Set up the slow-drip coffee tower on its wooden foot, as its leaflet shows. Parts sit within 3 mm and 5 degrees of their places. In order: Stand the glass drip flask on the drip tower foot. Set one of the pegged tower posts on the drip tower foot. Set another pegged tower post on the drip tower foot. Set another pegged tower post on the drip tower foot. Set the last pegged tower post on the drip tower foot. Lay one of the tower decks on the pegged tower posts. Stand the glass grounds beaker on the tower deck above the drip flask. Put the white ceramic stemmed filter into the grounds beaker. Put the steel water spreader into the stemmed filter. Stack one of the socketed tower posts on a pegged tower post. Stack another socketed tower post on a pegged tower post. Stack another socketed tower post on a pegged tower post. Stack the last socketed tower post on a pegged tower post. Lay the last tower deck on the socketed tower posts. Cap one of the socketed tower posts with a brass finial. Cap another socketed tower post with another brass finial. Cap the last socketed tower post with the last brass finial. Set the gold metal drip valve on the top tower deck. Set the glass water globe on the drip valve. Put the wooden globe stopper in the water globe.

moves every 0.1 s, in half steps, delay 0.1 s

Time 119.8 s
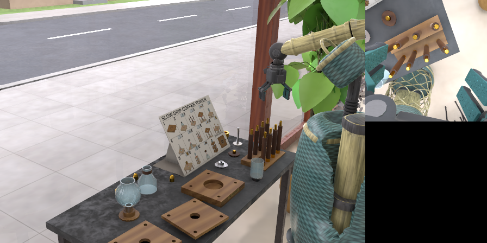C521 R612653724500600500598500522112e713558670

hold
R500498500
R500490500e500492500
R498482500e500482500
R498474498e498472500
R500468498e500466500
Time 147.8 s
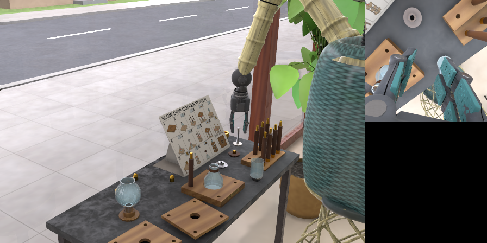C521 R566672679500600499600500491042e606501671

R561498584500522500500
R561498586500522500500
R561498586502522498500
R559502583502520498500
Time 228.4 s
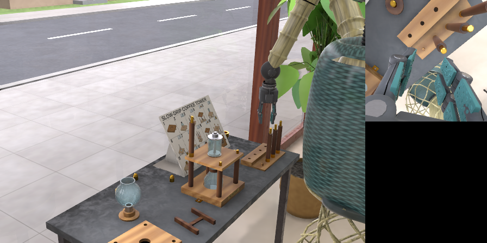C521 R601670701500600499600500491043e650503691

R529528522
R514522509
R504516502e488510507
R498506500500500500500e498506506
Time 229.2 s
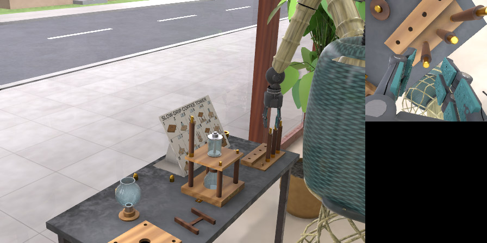C521 R607677706500600500600500490043e649507695

R502544498
R500560500e423534514
R500562500e415538511
R500552498e424534506
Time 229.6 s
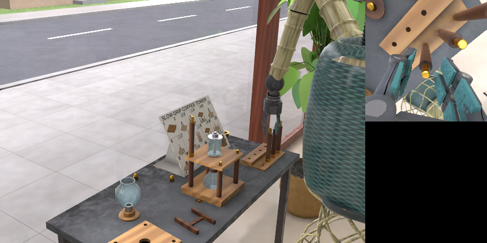C521 R607687706500600500600500491043e638512697

R500536498e440526501
R500522498e458516498
R500512500e474510499
R500506500e488504499
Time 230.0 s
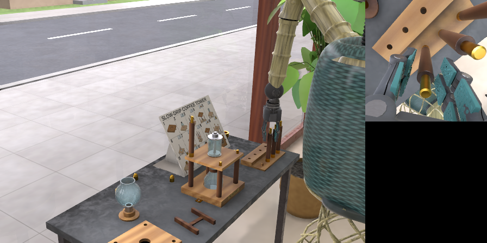C521 R607695706500600500600500491043e625518698

Re496502500
Re500500498
R500498498500500500460e500498498
R500498498500500500460e500498500
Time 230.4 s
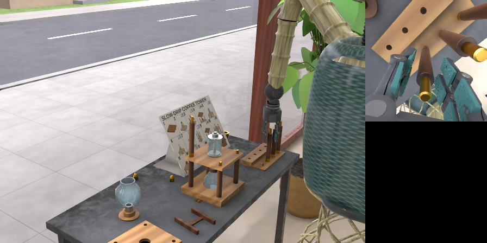C521 R607695706500600500600500491042e623519698

R500498500500500500462e500500500
Re500500500
R498496498e508498500
R498472498e542480500
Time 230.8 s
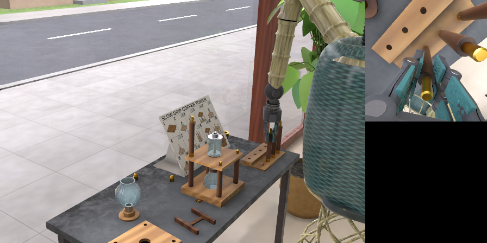C521 R607695706500600500600500491018e623519698

R496446494e574460494
R485426477502498500500e571448480
R468422458500496500500e550444465
R453428441500492500500e520448457
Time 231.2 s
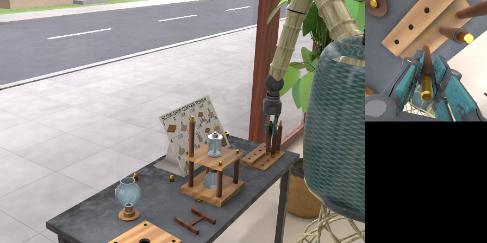C521 R605683702500600500600500491018e635511696

R444440429500488500500e500458458
R442448427500486500500
R442452425498486500500
R440450425498486500500e496472466
